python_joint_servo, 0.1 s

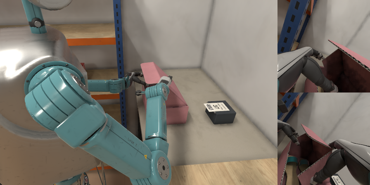R joints 35 18 -50 107 11 -44 32, 515 40 204, 40 40 -82, 70 45 56, 96, tips 14 -10 123, 21 105 124, 4 101 125. L joints 11 30 -35 108 -46 -63 154, 538 256 163, 92 -26 -31, -30 -95 -6, 96, tips 15 12 123, 21 -96 126, 4 -107 125. Torso joints 388. Base. Camera 39 -568 664, 41 75 -52, 88 -48 0
right.servo_j([0.617, 0.316, -0.871, 1.861, 0.200, -0.767, 0.558])
right.gripper.move(0.096)
right.move_thumb(0.014, -0.010, 0.123)
right.move_index(0.021, 0.105, 0.124)
right.move_middle(0.004, 0.101, 0.125)
left.servo_j([0.186, 0.521, -0.613, 1.890, -0.798, -1.101, 2.687])
left.gripper.move(0.096)
left.move_thumb(0.015, 0.012, 0.123)
left.move_index(0.021, -0.096, 0.126)
left.move_middle(0.004, -0.107, 0.125)
torso.move(0.388)
base.move(0.000, 0.000, 0.000)

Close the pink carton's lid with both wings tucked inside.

right.servo_j([0.756, 0.350, -0.931, 1.806, 0.415, -0.834, 0.470])
right.move_thumb(0.015, -0.013, 0.123)
right.move_index(0.021, 0.106, 0.124)
right.move_middle(0.004, 0.107, 0.125)
left.servo_j([0.145, 0.547, -0.624, 1.999, -0.784, -1.188, 2.636])
left.move_index(0.021, -0.101, 0.125)
torso.move(0.387)
